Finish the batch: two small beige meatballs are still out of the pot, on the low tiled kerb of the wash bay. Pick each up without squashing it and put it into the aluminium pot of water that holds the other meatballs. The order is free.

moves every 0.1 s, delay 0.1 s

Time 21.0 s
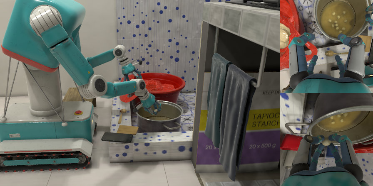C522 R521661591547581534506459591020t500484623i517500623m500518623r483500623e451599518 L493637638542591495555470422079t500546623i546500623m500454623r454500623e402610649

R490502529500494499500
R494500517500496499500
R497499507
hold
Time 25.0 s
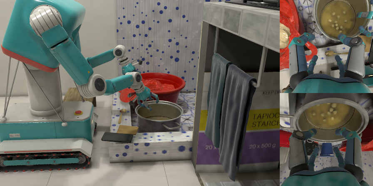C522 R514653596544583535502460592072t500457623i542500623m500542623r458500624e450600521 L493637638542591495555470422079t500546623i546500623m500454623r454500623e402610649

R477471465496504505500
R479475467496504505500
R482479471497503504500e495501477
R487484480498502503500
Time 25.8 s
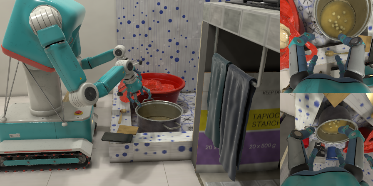C522 R502638576538589525513468594080t500453623i547500623m500547623r453500623e444603503 L493637638542591495555470422079t500546623i546500623m500454623r454500623e402610649

hold
hold
R500499501
R501499501
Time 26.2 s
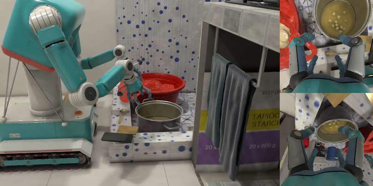C522 R502638576538589525513469594080t500453623i547500623m500547623r453500623e444603503 L493637638542591495555470422079t500546623i546500623m500454623r454500623e402610649

R500498501
hold
hold
R500499500
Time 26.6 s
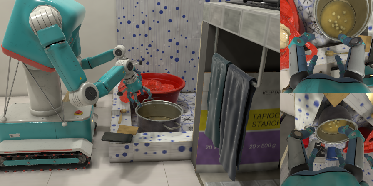C522 R502638576538589525513468594080t500453623i547500623m500547623r453500623e444603503 L493637638542591495555470422079t500546623i546500623m500454623r454500623e402610649

hold
hold
hold
hold
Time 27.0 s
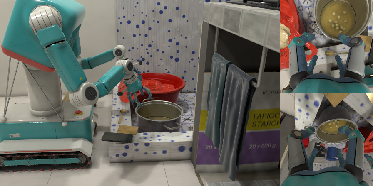C522 R502638576538589525513468594080t500453623i547500623m500547623r453500623e444603503 L493637638542591495555470422079t500546623i546500623m500454623r454500623e402610649

hold
hold
hold
hold
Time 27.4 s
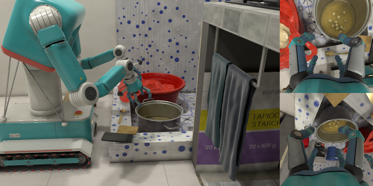C522 R502638576538589525513468594080t500453623i547500623m500547623r453500623e444603503 L493637638542591495555470422079t500546623i546500623m500454623r454500623e402610649

hold
hold
hold
hold
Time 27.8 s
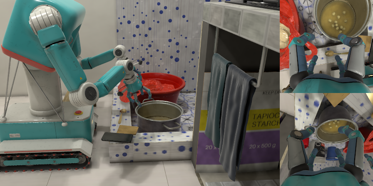C522 R502638576538589525513468594080t500453623i547500623m500547623r453500623e444603503 L493637638542591495555470422079t500546623i546500623m500454623r454500623e402610649

done
